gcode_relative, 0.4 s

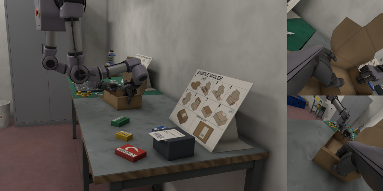R 367 -120 49, 1 12 -99, -1 99 11, 5, tips 15 38 124, 21 58 124, 5 58 124, -12 44 56, -28 41 51. L 384 107 69, -2 -98 -17, -100 1 9, 38, tips 17 -10 125, 24 -84 125, 5 -44 74, -11 -40 66, -27 -38 59. Base. Camera -214 -1432 420, 45 86 -23, 89 -46 3

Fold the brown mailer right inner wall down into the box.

T1 G91 G1 X0.6 Y0.7 Z-7.8 A-3.6 B-0.1 C-0.2 S0.0
T1 M100 (thumb) -1.4 -9.0 4.2
T1 M100 (index) 0.1 3.2 1.2
T1 M100 (middle) 0.0 3.8 1.6
T2 G91 G1 X0.0 Y0.0 Z0.0 A0.0 B0.0 C0.0 S36.2
